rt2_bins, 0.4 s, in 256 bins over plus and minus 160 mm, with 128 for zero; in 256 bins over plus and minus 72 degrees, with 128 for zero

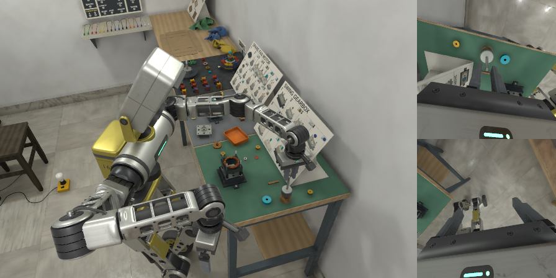R 380 -308 292, 0 0 -100, 0 -100 0, 110. L 571 122 150, 0 0 -100, -86 -51 0, 20. Base. Camera 513 -693 1055, -23 71 -67, 96 26 -5

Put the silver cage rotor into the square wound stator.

0 128 128 128 128 128 128 0 128 128 108 128 128 128 208 128 128 128
